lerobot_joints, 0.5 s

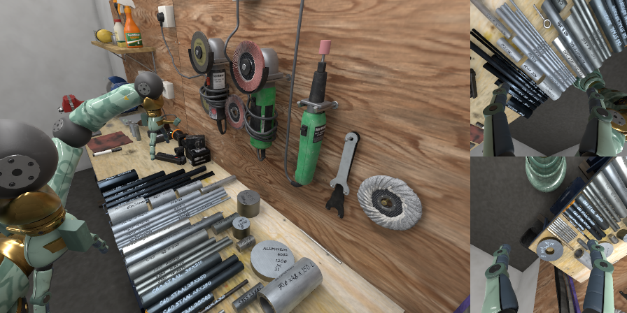R joints 149 6 -99 56 137 -115 -33, 360 8 313, 0 0 -100, 0 100 0, 83, tips 0 -50 96, 0 49 97. L joints 14 130 10 75 -52 114 -96, 277 415 276, 0 0 -100, 0 -100 0, 83, tips 0 50 96, 0 -49 97. Torso joints 288. Camera 578 -135 586, -14 86 -50, 99 15 -1
{"right_j1.pos": 149.5, "right_j2.pos": 5.6, "right_j3.pos": -99.4, "right_j4.pos": 56.1, "right_j5.pos": 137.2, "right_j6.pos": -114.6, "right_j7.pos": -33.0, "right_grip.pos": 100, "right_thumb_x.pos": 0.0, "right_thumb_y.pos": -49.5, "right_thumb_z.pos": 96.4, "right_index_x.pos": 0.0, "right_index_y.pos": 49.0, "right_index_z.pos": 96.9, "left_j1.pos": 14.3, "left_j2.pos": 130.5, "left_j3.pos": 9.8, "left_j4.pos": 75.1, "left_j5.pos": -52.3, "left_j6.pos": 114.1, "left_j7.pos": -95.5, "left_grip.pos": 100, "left_thumb_x.pos": 0.0, "left_thumb_y.pos": 49.7, "left_thumb_z.pos": 96.4, "left_index_x.pos": 0.0, "left_index_y.pos": -49.3, "left_index_z.pos": 96.7, "t1.pos": 287.7}

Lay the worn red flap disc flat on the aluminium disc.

{"right_j1.pos": 150.0, "right_j2.pos": 5.4, "right_j3.pos": -99.0, "right_j4.pos": 55.8, "right_j5.pos": 137.2, "right_j6.pos": -115.2, "right_j7.pos": -32.7, "right_grip.pos": 100, "right_thumb_x.pos": 0.0, "right_thumb_y.pos": -49.5, "right_thumb_z.pos": 96.5, "right_index_x.pos": 0.0, "right_index_y.pos": 49.0, "right_index_z.pos": 96.9, "left_j1.pos": 14.7, "left_j2.pos": 130.2, "left_j3.pos": 10.7, "left_j4.pos": 74.7, "left_j5.pos": -52.7, "left_j6.pos": 115.0, "left_j7.pos": -95.4, "left_grip.pos": 100, "left_thumb_x.pos": 0.0, "left_thumb_y.pos": 49.7, "left_thumb_z.pos": 96.4, "left_index_x.pos": 0.0, "left_index_y.pos": -49.3, "left_index_z.pos": 96.7, "t1.pos": 279.2}
